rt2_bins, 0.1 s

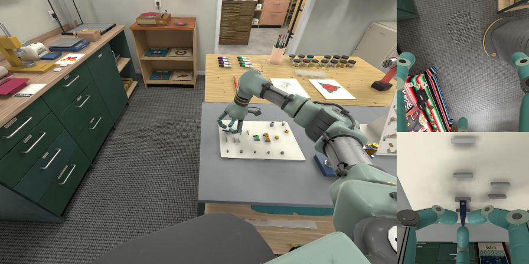R 583 -324 33, 7 19 -98, -64 76 10, 17, tips 0 -16 133, 14 8 133, -14 8 133. L 336 444 397, 0 0 -100, 0 -100 0, 142, tips 0 82 147, 71 -41 147, -71 -41 147. Base. Head -18 45. Camera 102 -25 565, 67 -22 -71, -31 -95 0

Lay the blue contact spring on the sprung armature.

0 128 128 126 128 128 128 225 128 128 128 128 128 128 128 128 128 128 128 128 128 128 128 0 128 128 128 128 128 128 128 128 128 128 128 128 128 128
